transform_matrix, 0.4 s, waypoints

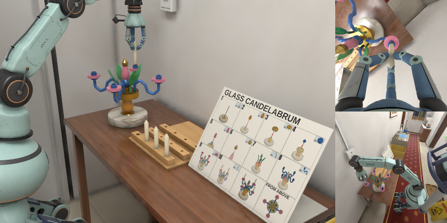R 565 39 304, -5 -2 -100, 100 8 -5, 10, tips 0 -14 147, 11 6 146, -11 6 147. Base. Camera -507 -1267 669, 65 66 -38, 71 -70 -1
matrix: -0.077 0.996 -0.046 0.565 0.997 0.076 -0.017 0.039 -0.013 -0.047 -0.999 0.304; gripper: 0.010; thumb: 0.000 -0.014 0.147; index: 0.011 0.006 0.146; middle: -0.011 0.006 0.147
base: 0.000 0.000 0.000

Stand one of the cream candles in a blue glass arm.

matrix: -0.077 0.996 -0.046 0.565 0.997 0.076 -0.016 0.038 -0.012 -0.047 -0.999 0.299; gripper: 0.000; thumb: 0.000 0.000 0.140; index: -0.002 -0.002 0.139; middle: 0.004 -0.005 0.137
